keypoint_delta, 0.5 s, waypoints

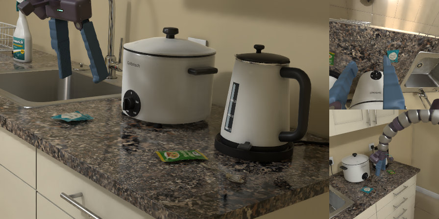R -217 239 1259, 7 98 21, -85 -5 53, 92. Camera 383, 1 24 97, 100 -6 0

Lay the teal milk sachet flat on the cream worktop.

R466577614515494503549487544
